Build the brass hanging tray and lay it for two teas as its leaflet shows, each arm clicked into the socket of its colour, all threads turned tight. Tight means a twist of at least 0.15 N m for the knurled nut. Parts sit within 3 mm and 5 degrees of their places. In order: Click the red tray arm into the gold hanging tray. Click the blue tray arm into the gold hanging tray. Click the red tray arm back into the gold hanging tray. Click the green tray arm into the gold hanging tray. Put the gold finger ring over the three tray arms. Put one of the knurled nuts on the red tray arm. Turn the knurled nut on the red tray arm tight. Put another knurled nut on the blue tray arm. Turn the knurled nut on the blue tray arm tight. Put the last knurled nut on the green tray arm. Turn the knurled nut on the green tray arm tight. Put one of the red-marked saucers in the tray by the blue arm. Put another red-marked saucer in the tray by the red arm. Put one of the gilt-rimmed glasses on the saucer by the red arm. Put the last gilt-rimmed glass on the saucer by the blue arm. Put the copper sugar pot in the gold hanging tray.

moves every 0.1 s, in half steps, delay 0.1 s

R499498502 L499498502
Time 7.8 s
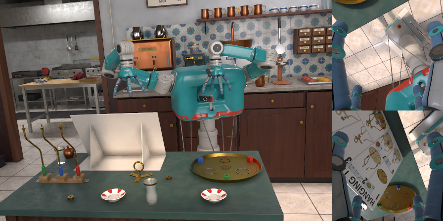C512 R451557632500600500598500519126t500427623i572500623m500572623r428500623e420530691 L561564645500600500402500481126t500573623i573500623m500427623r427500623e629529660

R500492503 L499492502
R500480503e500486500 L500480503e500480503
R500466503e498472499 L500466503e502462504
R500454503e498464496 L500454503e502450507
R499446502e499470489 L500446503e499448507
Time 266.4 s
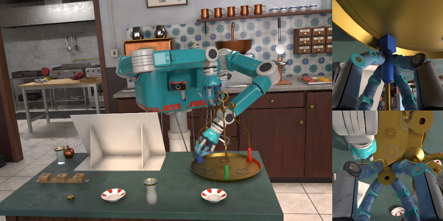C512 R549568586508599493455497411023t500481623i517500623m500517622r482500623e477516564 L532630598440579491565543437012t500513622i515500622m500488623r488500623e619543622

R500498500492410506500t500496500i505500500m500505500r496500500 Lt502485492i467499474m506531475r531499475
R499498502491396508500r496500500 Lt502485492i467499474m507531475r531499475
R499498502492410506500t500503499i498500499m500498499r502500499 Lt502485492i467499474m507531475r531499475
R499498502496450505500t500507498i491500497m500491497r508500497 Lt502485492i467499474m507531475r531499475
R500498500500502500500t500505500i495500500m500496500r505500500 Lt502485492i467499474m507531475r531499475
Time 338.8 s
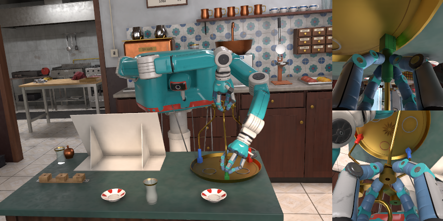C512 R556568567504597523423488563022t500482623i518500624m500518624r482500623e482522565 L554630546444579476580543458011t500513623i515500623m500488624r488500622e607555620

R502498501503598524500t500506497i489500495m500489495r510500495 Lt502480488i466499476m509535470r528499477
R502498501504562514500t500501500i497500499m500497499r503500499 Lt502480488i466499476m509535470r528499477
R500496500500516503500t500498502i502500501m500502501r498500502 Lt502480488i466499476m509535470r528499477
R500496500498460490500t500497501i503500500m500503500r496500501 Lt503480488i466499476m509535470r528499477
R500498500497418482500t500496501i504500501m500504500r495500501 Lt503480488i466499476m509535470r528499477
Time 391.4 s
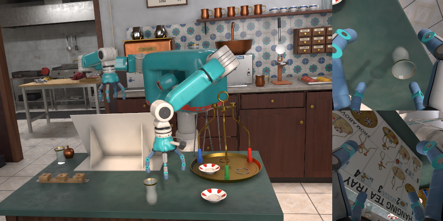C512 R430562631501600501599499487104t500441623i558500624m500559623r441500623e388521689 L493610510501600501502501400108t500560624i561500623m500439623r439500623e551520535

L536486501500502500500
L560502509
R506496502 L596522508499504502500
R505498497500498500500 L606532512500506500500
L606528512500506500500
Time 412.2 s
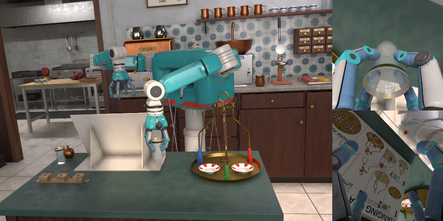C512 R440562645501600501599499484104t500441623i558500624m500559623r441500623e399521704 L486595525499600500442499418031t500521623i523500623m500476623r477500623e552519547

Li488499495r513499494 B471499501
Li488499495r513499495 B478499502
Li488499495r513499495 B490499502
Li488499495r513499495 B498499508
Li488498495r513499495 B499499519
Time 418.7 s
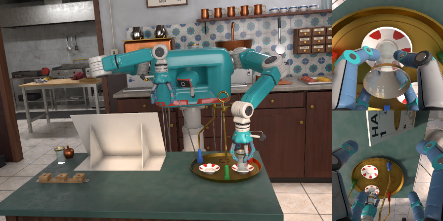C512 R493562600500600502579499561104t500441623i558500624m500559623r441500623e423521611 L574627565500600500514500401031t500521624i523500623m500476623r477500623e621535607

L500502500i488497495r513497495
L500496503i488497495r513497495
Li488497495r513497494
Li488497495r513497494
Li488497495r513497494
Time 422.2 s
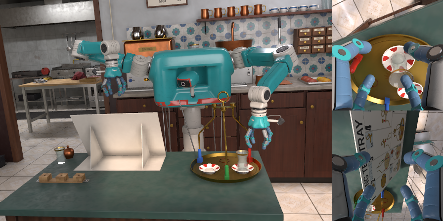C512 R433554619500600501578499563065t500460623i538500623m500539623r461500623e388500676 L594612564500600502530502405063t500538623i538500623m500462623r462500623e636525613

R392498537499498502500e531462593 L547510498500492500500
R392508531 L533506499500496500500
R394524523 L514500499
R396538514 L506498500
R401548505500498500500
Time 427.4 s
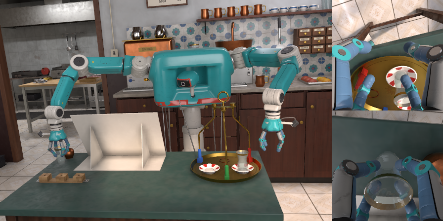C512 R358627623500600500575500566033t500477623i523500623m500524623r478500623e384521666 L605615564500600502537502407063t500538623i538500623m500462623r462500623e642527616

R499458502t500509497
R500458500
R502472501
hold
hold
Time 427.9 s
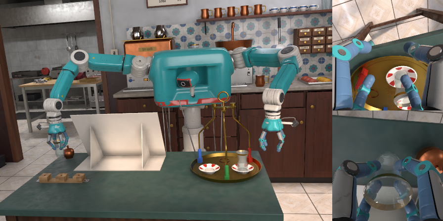C512 R358619623500600500575500566032t500478623i523500623m500523623r478500623e384516670 L605615564500600502537502407063t500538623i538500623m500462623r462500623e642527616

hold
hold
hold
R499498502
hold
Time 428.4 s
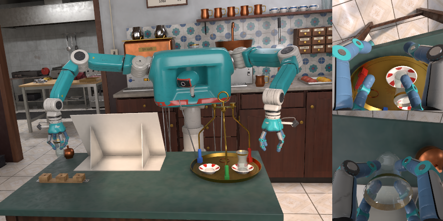C512 R358619623500600500575500566032t500478623i523500623m500523623r478500623e384516670 L605615564500600502537502407063t500538623i538500623m500462623r462500623e642527616

hold
hold
R501472496500498500500
R503444490
R508416478500498500500
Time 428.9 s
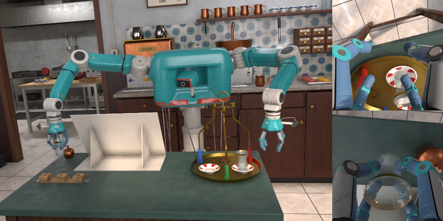C512 R358617623500600500575500566032t500478623i523500623m500523623r478500623e385515670 L605615564500600502537502407063t500538623i538500623m500462623r462500623e642527616

R514402468500498500500
R519396459500496500500
R526398454500496500500
R533402449500496500500
R535408446500494500500
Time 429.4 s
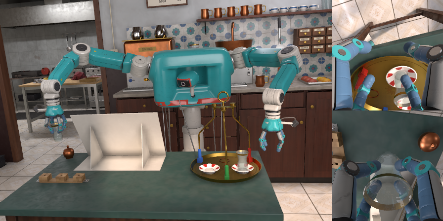C512 R362592613500600500573500568032t500478623i523500623m500523623r478500623e386507675 L605615564500600502537502407063t500538623i538500623m500462623r462500623e642527616

R539412442501494498500
R544414440501496498500
R548416438500496500500
R549418437500494500500
R555424436498494499500
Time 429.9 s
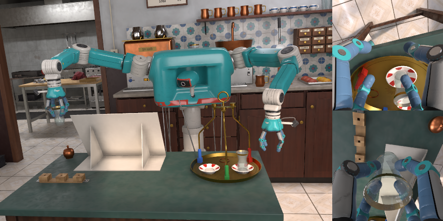C512 R373569598500600500570500572032t500478623i523500623m500523623r478500623e387507669 L605615564500600502537502407063t500538623i538500623m500462623r462500623e642527616

R557428436498494499500e512502439
R560430436500494500500
R566432435500494500500
R572442438500494500500
R579448438500492500500
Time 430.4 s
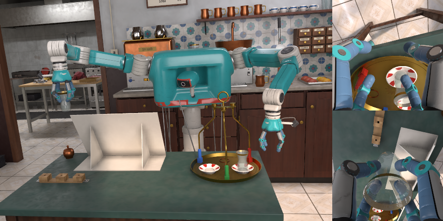C512 R389550580500600500566500575032t500478623i523500623m500523623r478500623e390508652 L605615564500600502537502407063t500538623i538500623m500462623r462500623e642527616

R586458442500492500500
R592468447500494500500
R599484455500494500500
R604500465500494500500
R606516477498494499500
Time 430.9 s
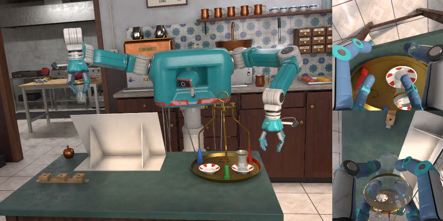C512 R413541565500600500561500579032t500478623i523500623m500523623r478500623e400507634 L605615563500600502537502407063t500538623i538500623m500462623r462500623e642527616

R605530487498492499500
R603544496500492500500 L500496503
R600550504500494500500
R596556508500494500500
R593558511500494500500
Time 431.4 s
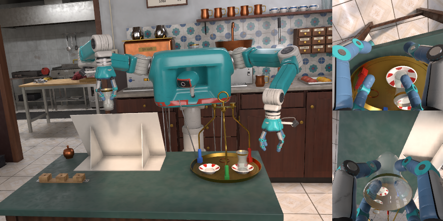C512 R441550562500600500556500583032t500478623i523500623m500523623r478500623e407511625 L605615564500600502537502407063t500538623i538500623m500462623r462500623e642527616

R590560514498494499500
R589562516498494499500e526522472
R589564516500492500500
R591564517500492500500
R591564517500494500500
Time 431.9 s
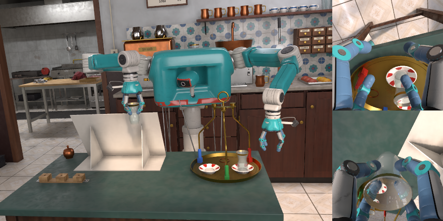C512 R465568565499600500550501586032t500478623i523500623m500523623r478500623e414518617 L605615564500600502537502407063t500538623i538500623m500462623r462500623e642526616

R589562516500494500500
R590560514498494499500
R592560513498494499500t500510496i487499495m500487495r512499495
R593560511500494500500
R593560511500496500500
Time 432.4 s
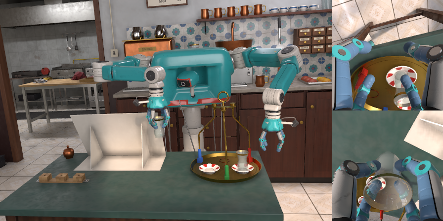C512 R490585569500600499545501589032t500478623i523500623m500523623r478500623e428528608 L605615564500600502537502407063t500538623i538500623m500462623r462500623e642526616

R594558510500496500500
R594558510498494499500
R593558508498494499500
R591560507500496500500
R591562504500496500500
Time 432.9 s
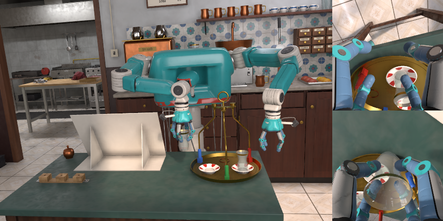C512 R515602571500600500541500591032t500478623i523500623m500523623r478500623e450538602 L605615564500600502537502407063t500538623i538500623m500462623r462500623e642526616

R588562502498496499500
R574558500498496499500
R557550498
R535538499
R520528498
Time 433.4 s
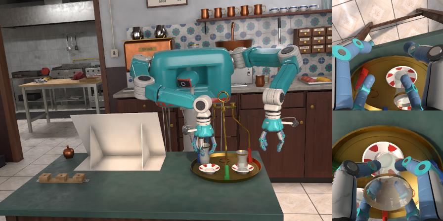C512 R536619571500600500538500593032t500478623i523500623m500523623r478500623e473548604 L605615564500600502537502407063t500538623i538500623m500462623r462500623e642526616

R507514498
hold
hold
hold
hold
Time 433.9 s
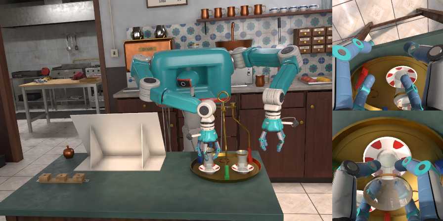C512 R539623571500600500538500593032t500478623i523500623m500523623r478500623e478550606 L605615564500600502537502407063t500538623i538500623m500462623r462500623e642526616

R499498502
R502502501
R503506503500500503500
R503506503
R503506503
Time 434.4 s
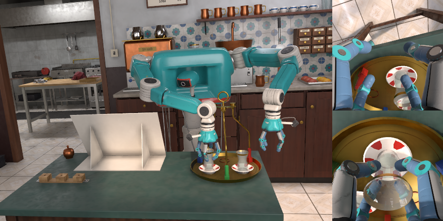C512 R539624571499600500538501593032t500478623i523500623m500523623r478500623e479551606 L605615564500600502537502407063t500538623i538500623m500462623r462500623e642526616

R502506501
R502504501
R502502501
R500502503
R499502502
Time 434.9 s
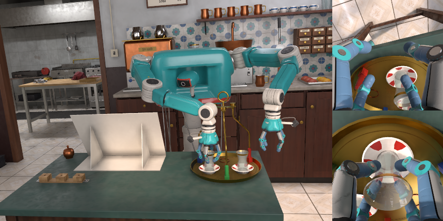C512 R540626571499600500538501593032t500478623i523500623m500523623r478500623e480552607 L605615564500600502537502407063t500538623i538500623m500462623r462500623e642526616

R499502502
R500496503
R499496502
hold
hold
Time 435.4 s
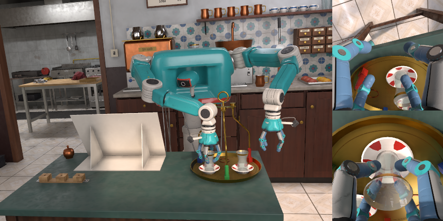C512 R539626571499600500538501593032t500478623i523500623m500523623r478500622e480552607 L605615563500600502537502407063t500538623i538500623m500462623r462500623e642527616

hold
hold
Rt500509496i488499495m501488496r511499496
Rt500504498i494500498m500495498r505500498
Rt500499500i501500500m500501500r499500500
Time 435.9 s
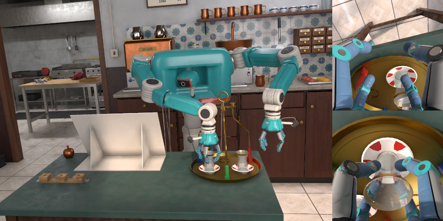C512 R539626571499600500538501593032t500478623i523500623m500523623r478500622e480552607 L605615564500600502537502407063t500538623i538500623m500462623r462500623e642526616

Rt500498500i502500500m500502500r498500500
Rt500497500i503500500m500503500r497500500
Rt500496500i504500500m500503500r496500500
Rt500491500i509500500m500509500r491500500
Rt500488500i512500500m500511500r488500500
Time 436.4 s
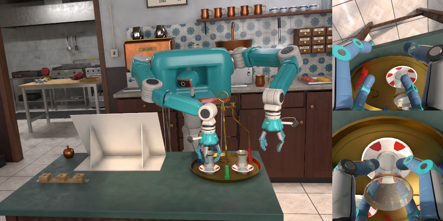C512 R539626571499600500538501593038t500474623i526500623m500526623r475500623e480552607 L605615564500600502537502407063t500538623i538500623m500462623r462500623e642526616

hold
Rm500506500r493500500
hold
hold
hold
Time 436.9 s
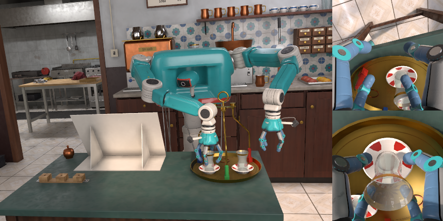C512 R539626571499600500538501593061t500463623i537500623m500537623r463500623e480552607 L605615564500600502537502407063t500538623i538500623m500462623r462500623e642526616

hold
R500488503t500499500i501500500m500501500r499500500
R500478503
R500466500
R500458500
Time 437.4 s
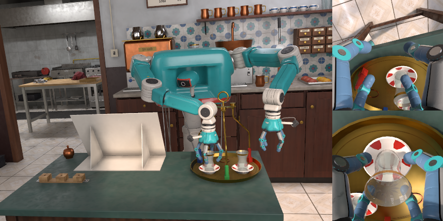C512 R539624571499600500538501593063t500462623i538500623m500538623r462500623e479551606 L605615564500600502537502407063t500538623i538500623m500462623r462500623e642526616

R500452500
R499446502
R494442500500496500500
R484436500500492500500t500496500i504500500m500505500r495500500
R464426506500488500500t500494500i506500500m500507500r493500500
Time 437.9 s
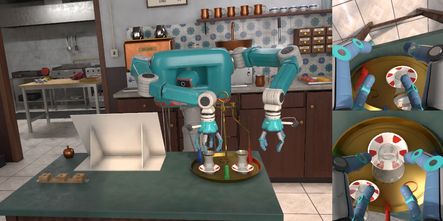C512 R539612571499600499537501593063t500462623i538500623m500538623r462500623e476544604 L605615564500600502537502407063t500538623i538500623m500462623r462500623e642526616

R443416512500484500500t500494500m500506500
R425418520500482500500
R418426525500482500500i502500500
R414432529502480501500
R412438532502478501500
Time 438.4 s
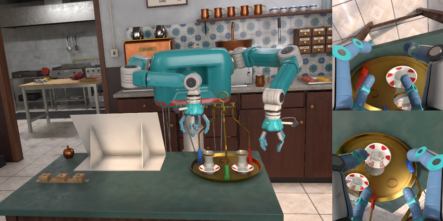C512 R523592574499600498523502597076t500455623i544500623m500544623r455500623e456533601 L605615564500600502537502407063t500538623i538500623m500462623r462500623e642526616

R409442533500478500500
R406446533502478501500
R406446536503476500500
R406450536503476500500
R405454537500476500500
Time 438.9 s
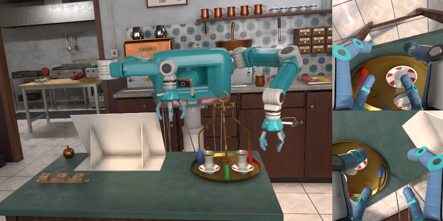C512 R499577582499600499502501600076t500455623i544500623m500545623r455500623e430524607 L605615564500600502537502407063t500538623i538500623m500462623r462500623e642527616

R404456536500474500500
R402458537502474501500
R404462539502474501500
R402466540500474500500
R400470541500472500500
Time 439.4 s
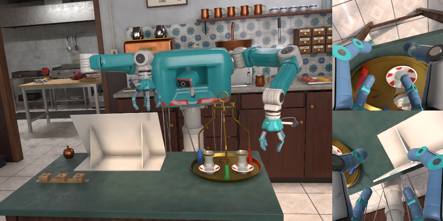C512 R473566591499600499479501598076t500455623i544500623m500545623r455500623e407517623 L605615564500600502537502407063t500538623i538500623m500462623r462500623e642527616

R400476541502472501500
R400482543502472501500
R400490543500472500500
R399498545500474500500
R399506545502474501500
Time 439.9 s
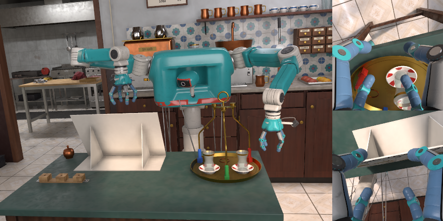C512 R446561602500600499455501589076t500455623i544500623m500545623r455500623e391510650 L605615564500600502537502407063t500538623i538500623m500462623r462500623e642527616

R401514545502472501500
R404522544500472500500
R404530544500472500500
R404536544500472500500
R405540543500474500500
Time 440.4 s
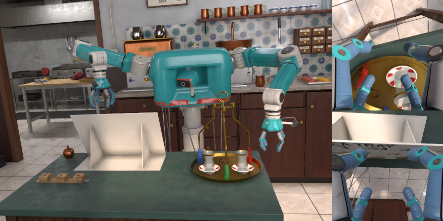C512 R419567613500600499434501575076t500455623i544500623m500545623r455500623e388500678 L605615564500600502537502407063t500538623i538500623m500462623r462500623e642527616

R407542544499474502500e512482550
R410546544500474503500
R413550544500476500500
R413556544502478501500
R415558541500478500500
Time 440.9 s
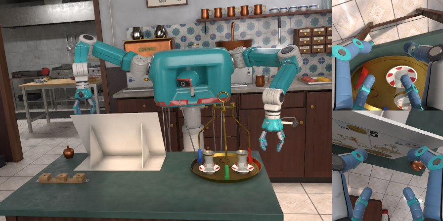C512 R395580624501600499419501558076t500455623i544500623m500545623r455500623e391495691 L605615564500600502537502407063t500538623i538500623m500462623r462500623e642526616

R418560540500478500500
R421564543500478500500
R424570543500480503500
R429576540500482503500
R436578538500484500500
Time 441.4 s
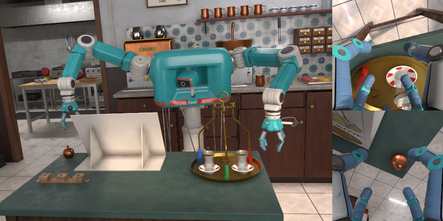C512 R373597635500600500409501541076t500455623i544500623m500545623r455500623e390497689 L605615564500600502537502407063t500538623i538500623m500462623r462500623e642526616

R451572532500488500500
R466562524500492500500
R483548517
R492534509
R498516506
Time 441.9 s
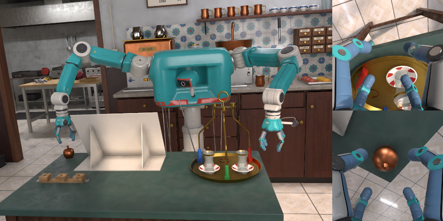C512 R361616642501600500405501533076t500455623i544500623m500545623r455500623e386506680 L605615564500600502537502407063t500538623i538500623m500462623r462500623e642526616

R500504503
hold
hold
R502518504
R502536510500500503500
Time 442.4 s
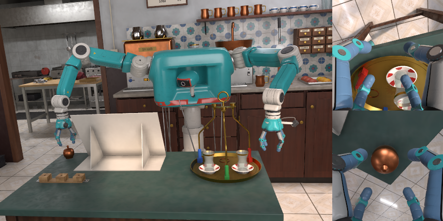C512 R361619643501600500406501533076t500455623i544500623m500545623r455500623e386507679 L605615564500600502537502407063t500538623i538500623m500462623r462500623e642526616

R504548511
R502550510
R502546507
R500538503t500504500i496500500m500496500r504500500
R500528500t500505500i495500500m500495500r505500500
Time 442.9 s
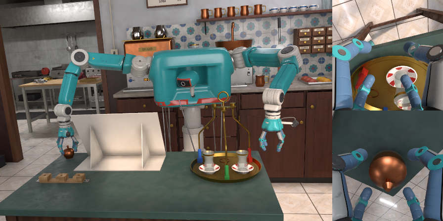C512 R361631645500600500406500533076t500455623i544500623m500545623r455500623e384514674 L605615564500600502537502407063t500538623i538500623m500462623r462500623e642526616

R500518503t500505500i495500500m500495500
R500506503t500505500i495500500m500495500r505500500
Rt500505500i495500500m500495500r505500500
R500498500t500505500i495500500m500495500
Rt500505500i495500500m500495500r505500500
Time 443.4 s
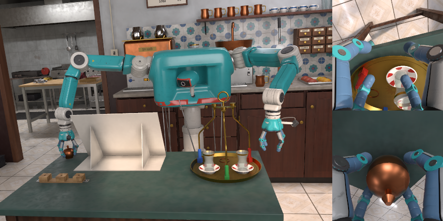C512 R361635645499600500406499533061t500463623i537500623m500538623r462500623e384518672 L605615564500600502537502407063t500538623i538500623m500462623r462500623e642526616

Rt500505500i495500500m500495500r504500500
Rt500502500i495500500m500495500r505500500
Rt500499500i499500500m500498500r504500500
Rt500501500m500499500r500500501
R502492501t500505499i494500498m500494498r505500499
R502484501t500509498i488500497m500488497r510500497
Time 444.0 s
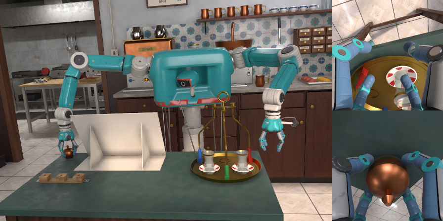C512 R361635645499600500406499533055t500466623i534500623m500534623r466500623e384518672 L605615564500600502537502407063t500538623i538500623m500462623r462500623e642526616

R500472500t500511497i484500496m500485496r515500496
R499462502i486500496r514500496
R500456500m500486496
R500458500r513500496
R500472500
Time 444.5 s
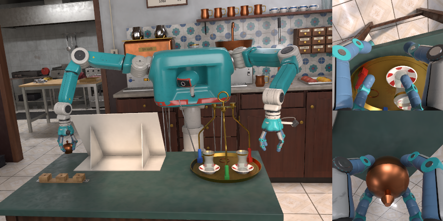C512 R361627645499600500406499533052t500467623i533500623m500532623r468500623e385512675 L605615564500600502537502407063t500538623i538500623m500462623r462500623e642526616

hold
hold
hold
L500472503
L500444506
L499416510
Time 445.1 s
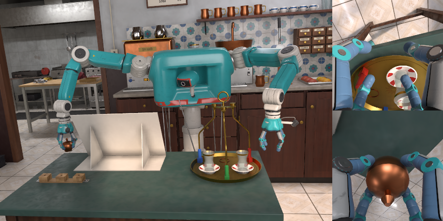C512 R361625645499600500406499533052t500467623i533500623m500532623r468500623e385510677 L605613564500600502537502407063t500538623i538500623m500462623r462500623e642525616

L500400518
L500390521
L500390524
L499392526
L499392526
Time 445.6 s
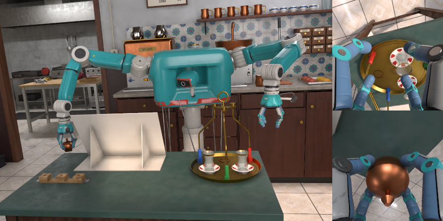C512 R361625645499600500406499533052t500467623i533500623m500532623r468500623e385510677 L605587568500600501537501407063t500538623i538500623m500462623r462500623e648511622

L499392523
L499392523e506450526
L500392524500502500500e504448527
L500394524
L500406521
